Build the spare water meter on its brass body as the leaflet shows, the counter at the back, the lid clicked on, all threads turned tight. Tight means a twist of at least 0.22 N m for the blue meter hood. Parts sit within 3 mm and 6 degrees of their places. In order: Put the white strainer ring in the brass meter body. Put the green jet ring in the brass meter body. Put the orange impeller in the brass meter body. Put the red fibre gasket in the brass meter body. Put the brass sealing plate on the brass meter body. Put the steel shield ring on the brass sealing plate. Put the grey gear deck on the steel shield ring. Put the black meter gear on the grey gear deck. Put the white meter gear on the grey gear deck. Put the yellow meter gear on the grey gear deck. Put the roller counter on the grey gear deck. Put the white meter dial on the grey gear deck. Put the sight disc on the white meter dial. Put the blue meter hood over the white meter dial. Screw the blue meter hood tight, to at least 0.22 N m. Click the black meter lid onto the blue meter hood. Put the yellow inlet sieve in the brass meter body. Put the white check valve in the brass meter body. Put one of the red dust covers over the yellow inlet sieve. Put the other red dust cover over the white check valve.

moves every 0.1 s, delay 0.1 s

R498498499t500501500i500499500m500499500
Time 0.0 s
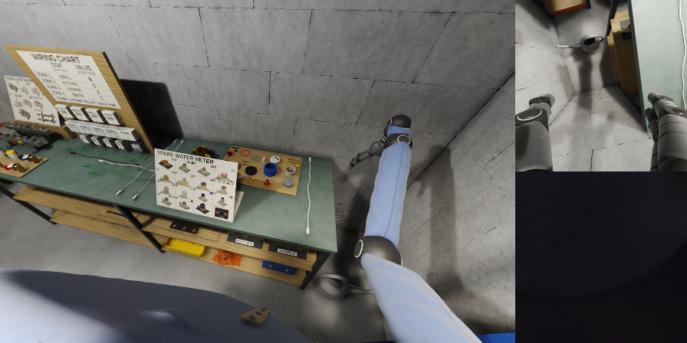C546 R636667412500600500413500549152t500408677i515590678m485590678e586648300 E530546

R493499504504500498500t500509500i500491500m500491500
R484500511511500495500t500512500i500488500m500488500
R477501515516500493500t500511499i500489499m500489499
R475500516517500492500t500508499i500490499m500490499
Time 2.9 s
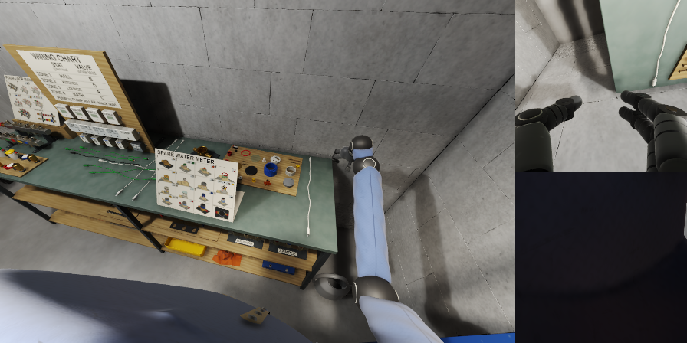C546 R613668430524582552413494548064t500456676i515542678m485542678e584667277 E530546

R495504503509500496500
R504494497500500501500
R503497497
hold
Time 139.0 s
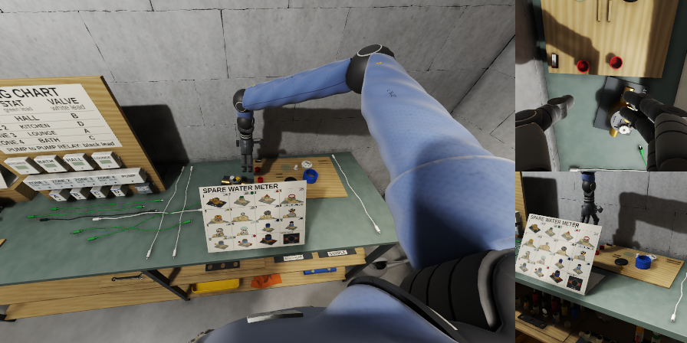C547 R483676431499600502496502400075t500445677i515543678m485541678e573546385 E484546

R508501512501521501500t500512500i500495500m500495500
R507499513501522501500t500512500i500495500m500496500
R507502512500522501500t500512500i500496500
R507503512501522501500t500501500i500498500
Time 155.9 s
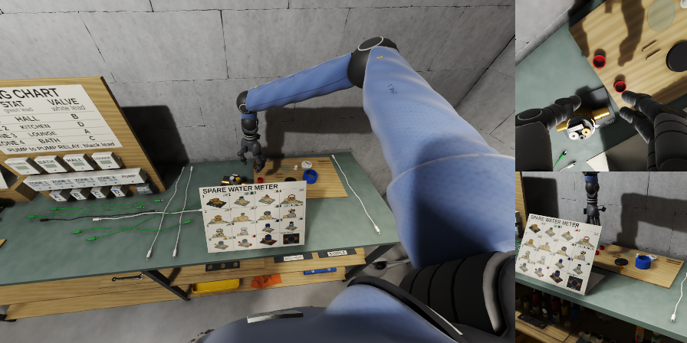C547 R492677429501600497575497434068t500454677i515544678m485544678e578542384 E484546

R537500510501539499500
R535500509501540499500e525510494
R534500509500540499500
R533499509501539499500
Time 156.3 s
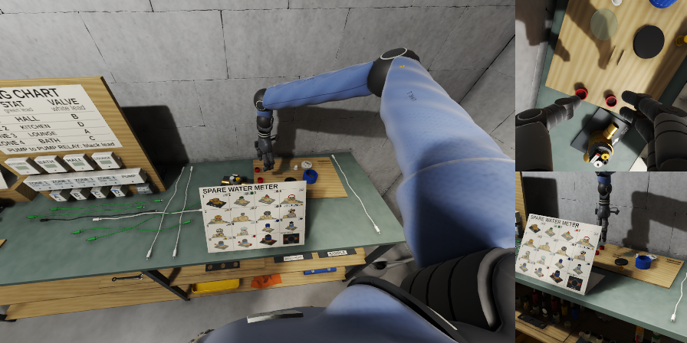C547 R507677434500600498525498403068t500454677i515544678m485544678e591547381 E484546

R533500508501539499500
R532500508501539499500
R532500508500540499500
R532501508501540499500e519510493
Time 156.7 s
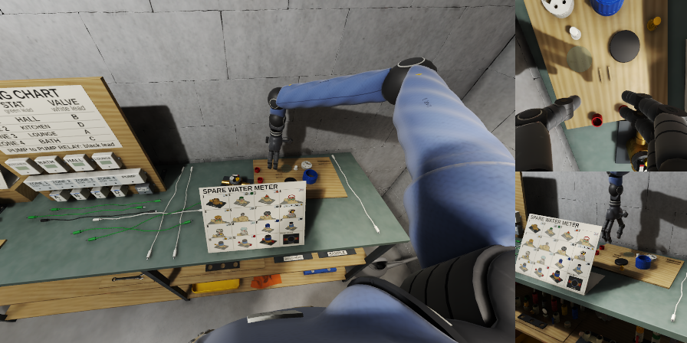C547 R521678438501600498467498406068t500454677i515544678m485544678e602552378 E484546

R533501508501539499500e519510493
R534502508501539500500e520510492
R535503508501540500500
R538503510501540500500
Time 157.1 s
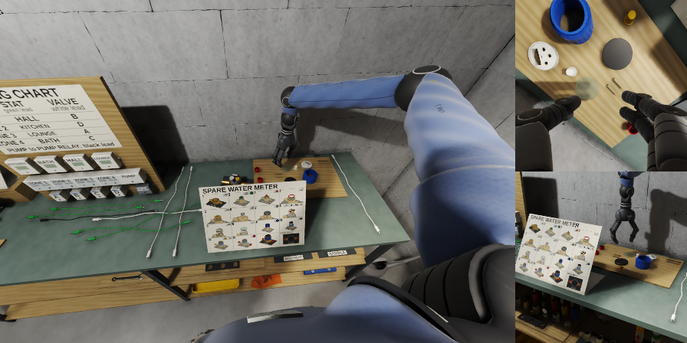C547 R536679443500600499420500440068t500454677i515544678m485544678e611555373 E484546

R540506510500539500500
R542508511500539500500
R545510513501538500500
R547512513501535499500e512512493
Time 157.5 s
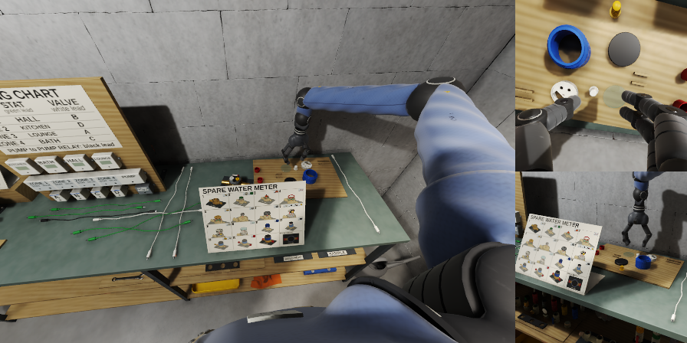C547 R554683448500600499400500495068t500454677i515544678m485544678e620561369 E484546

R545514512501527499500e509510494
R537514510501517500500
R522508505501508500500
hold
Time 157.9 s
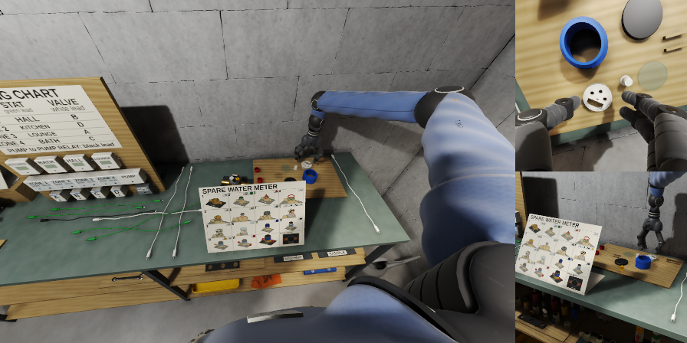C547 R570689453500600500404500528068t500454677i515544678m485544678e623564366 E484546

R499498499
hold
R499500498
R497507498
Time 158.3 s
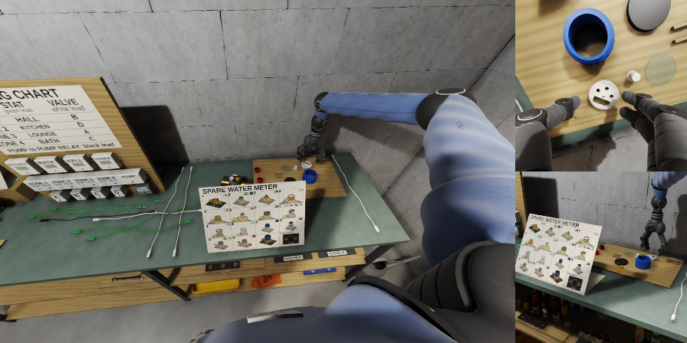C547 R572689454500600500405500530068t500454677i515544678m485544678e624564366 E484546

R496514498
R496516499
R498513499
R499509498
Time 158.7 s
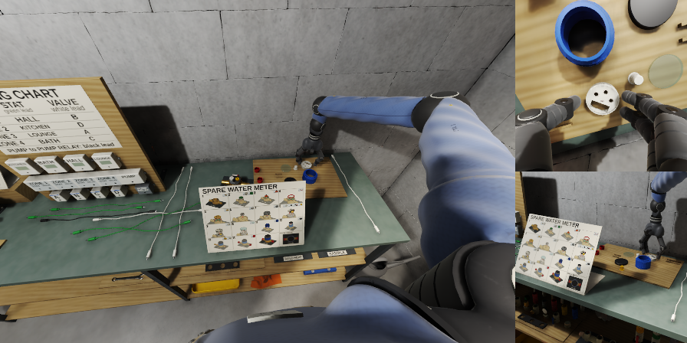C547 R571696453500600500405500530068t500454677i515544678m485544678e622568367 E484546

R500506498
hold
hold
Rt500504500i500496500m500496500
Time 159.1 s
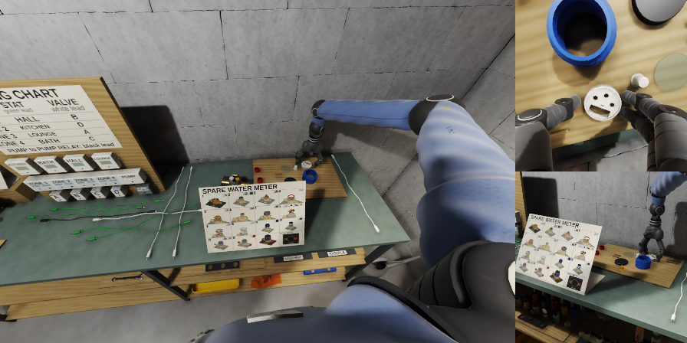C547 R571698453500600500405500530068t500454677i515544678m485544678e621569367 E484546

Rt500512500i500488500m500488500
Rt500512500i500488500m500488500
Rt500502500i500499500m500499500
Rt500505498i500499499m500498499
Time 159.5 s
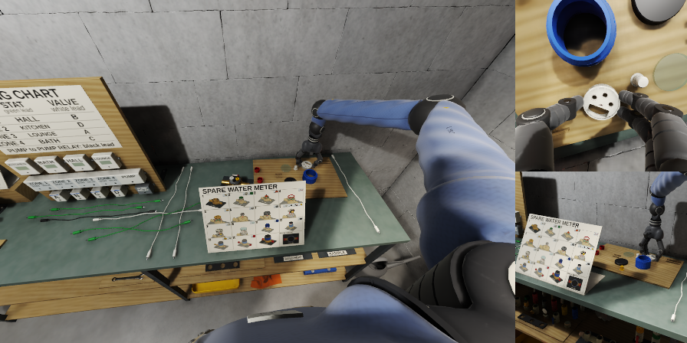C547 R571698453500600500405500530056t500459677i515538678m485538678e622569367 E484546

Rt500509497i500496498m500495498
Ri500494499m500493499
Rt500510498i500492499m500491499
hold
R499496498i500492499
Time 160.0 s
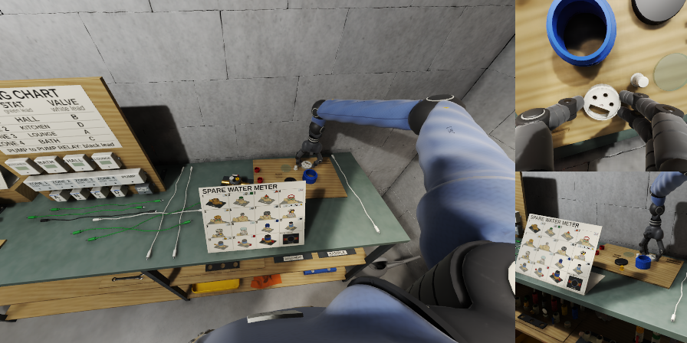C547 R571698453500600500405500530056t500461676i515539678m485539678e621569367 E484546

R499492498
R499487499
R499483499
R500480498
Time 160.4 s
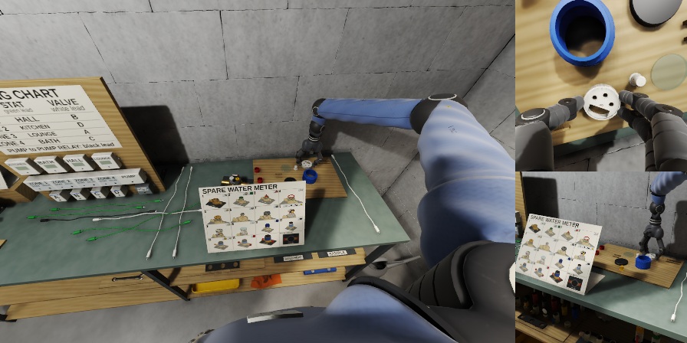C547 R571695453500600500405500530056t500461676i515538678m485539678e623567366 E484546

R500481498e498491503
R499487499e496495504
hold
hold
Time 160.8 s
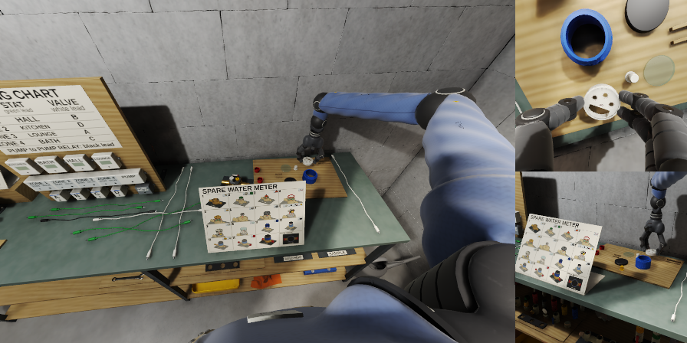C547 R571689453500600500405500530056t500461676i515538678m485539678e623564366 E484546

R500498499
hold
hold
hold
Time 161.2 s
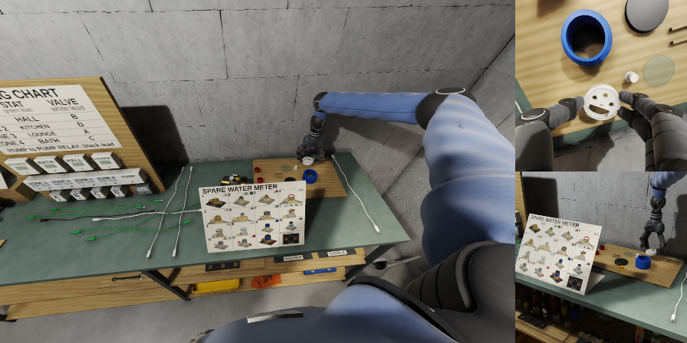C547 R571689453500600500405500530056t500461676i515538678m485539678e623564366 E484546

hold
hold
R484489493500499500500
R469481487500498500500
R458476484500497500500
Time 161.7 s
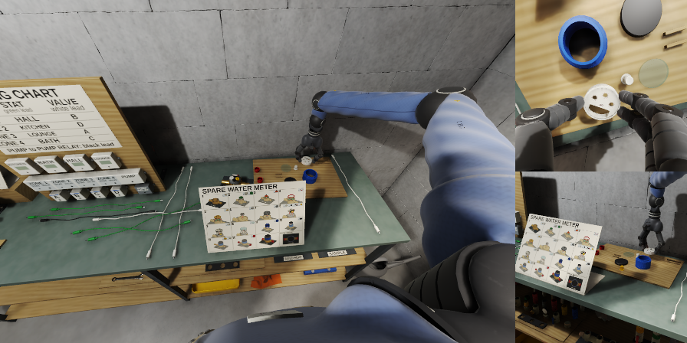C547 R564686451500600500404500528056t500460676i515538678m485539678e623563366 E484546

R453476483500495500500e483485512
R450478482499494500500e479479512
R450481481499493500500e478486513
R450486480499493500500e476487514
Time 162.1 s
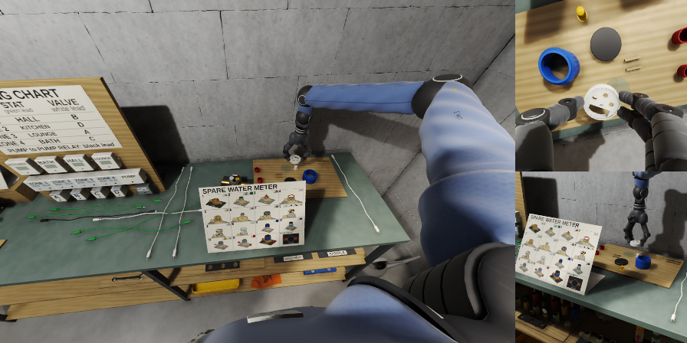C547 R547678445500600500402500522056t500460676i515538678m485539678e618557370 E484546

R449488480500492500500e473483514
R448490481500492500500e472489514
R448493480500492500500e471497513
R448495480499491500500e469500514
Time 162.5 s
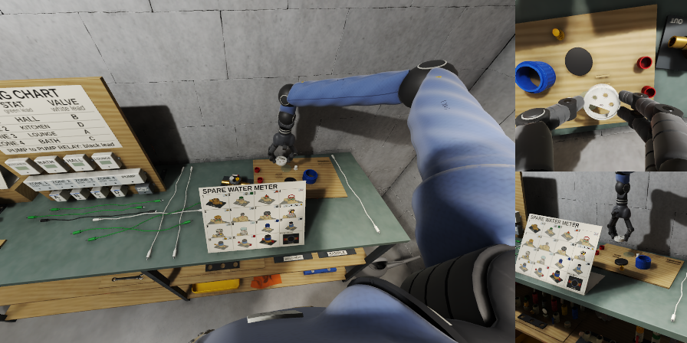C547 R523673436500600501400500509056t500460676i515538678m485539678e605549376 E484546

R448496480499491500500e469501514
R447497480500492501500e467501512
R448501479500492500500e466504512
R448497480500492500500e465503512
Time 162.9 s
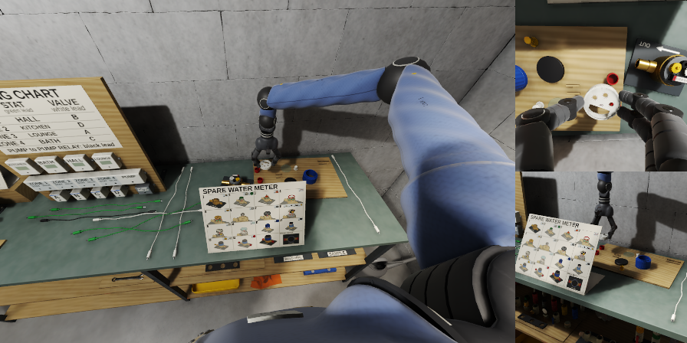C547 R504673428500600500400500498056t500460676i515538678m485539678e595549380 E484546

R447497480500493501500e463503510
R447501479500494501500e458496510
R448501480500494500500e454490509
R450500482500495500500e456492507
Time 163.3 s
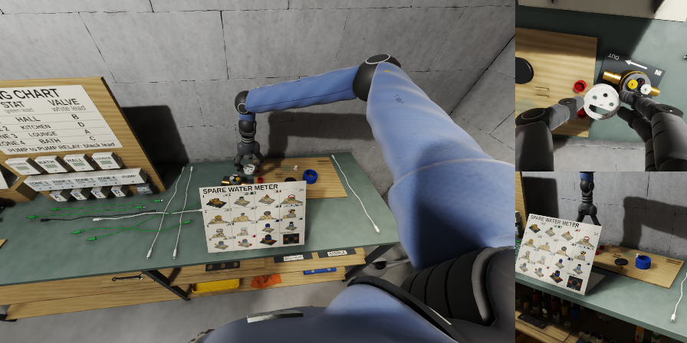C547 R479674419500600500401500486056t500460676i515538678m485539678e573548385 E484546

R456508482500497500500e462508506
R471506489e475510503
R486509494e488508502
Re497508501
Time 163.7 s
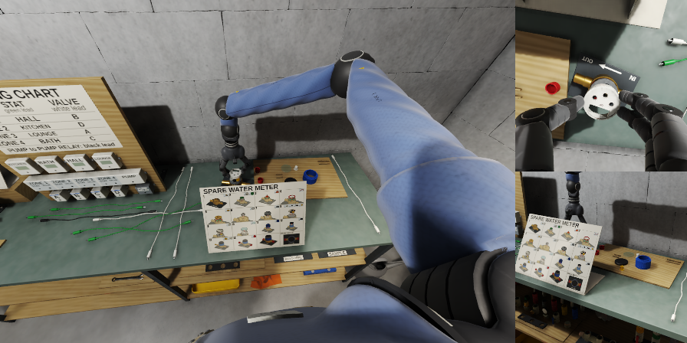C547 R467677414501600500401501484056t500460676i515538678m485539678e562549387 E484546

R499499499500500501500
hold
hold
hold
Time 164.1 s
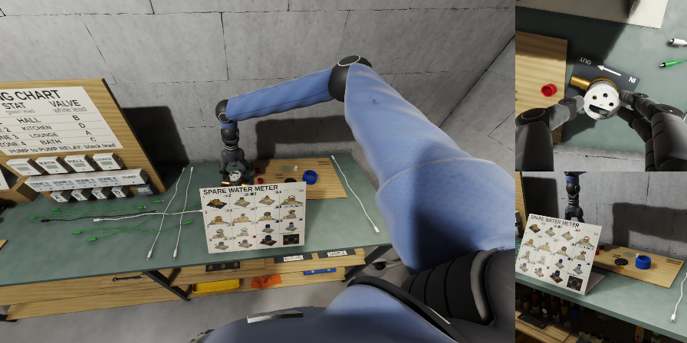C547 R466680414500600500401500484056t500460676i515538678m485539678e561551387 E484546

hold
hold
R500499500
hold
R499499499
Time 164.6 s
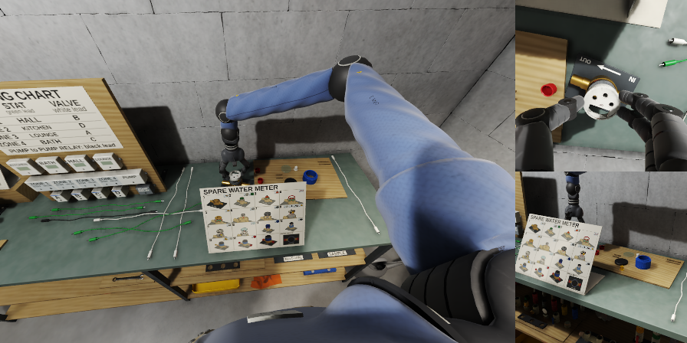C547 R466680415500600500401500484056t500460676i515538678m485539678e562551387 E484546

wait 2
R499501498
R499504498
R499506498t500509499m500491498
R500506498
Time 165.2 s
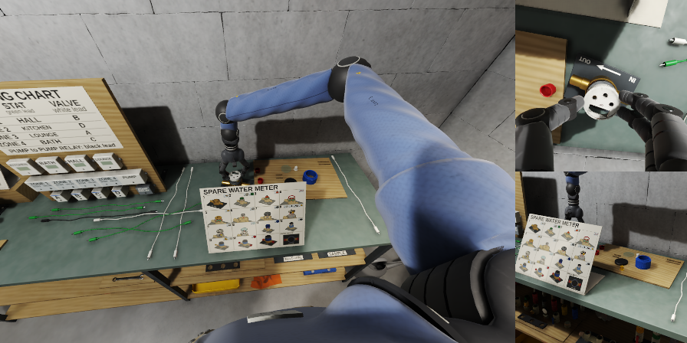C547 R466681415500600500401500484056t500460676i515538678m485539678e561552387 E484546

R500505498
R499504498
R499504498
R500504498
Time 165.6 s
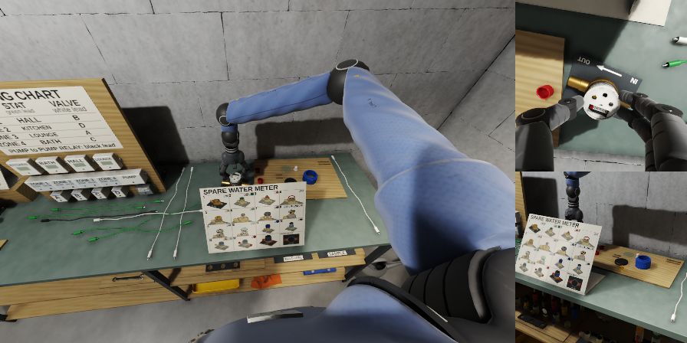C547 R466684414500600500401500484056t500460677i515538678m485538678e561554387 E484546

R500502499
hold
hold
hold
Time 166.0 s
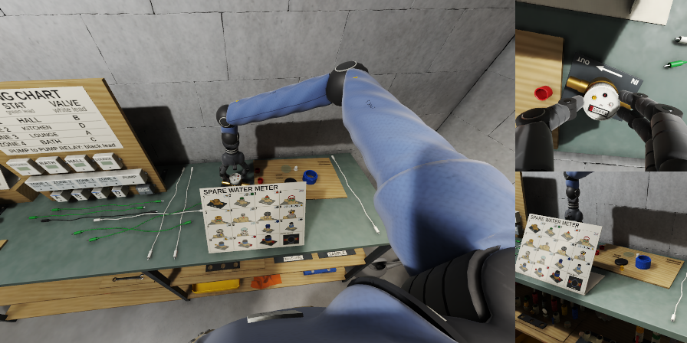C547 R466685414500600500401500484057t500459677i515538678m485539678e561554387 E484546

Rt500508499i500495499m500494499
Rt500503500i500498500m500498500
Rt500499500i500501500m500501500
Rt500498500i500502500m500502500
Rt500497500i500503500m500503500
Rt500496500i500504500m500503500
Rt500497500i500503500
Rm500502500
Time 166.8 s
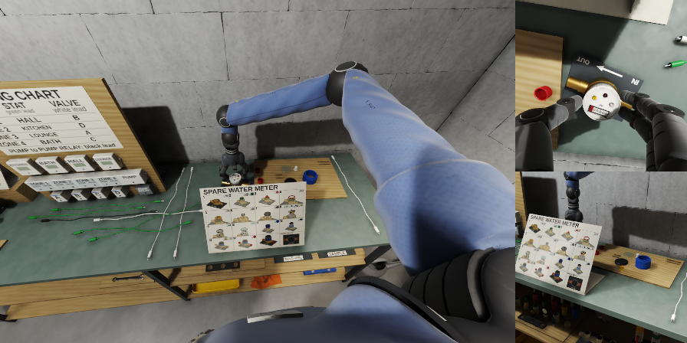C547 R466685414500600500401500484064t500456677i515542678m485542678e561555387 E484546

hold
Ri500501500
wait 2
R499490499
R502481500
R515477506500504500500
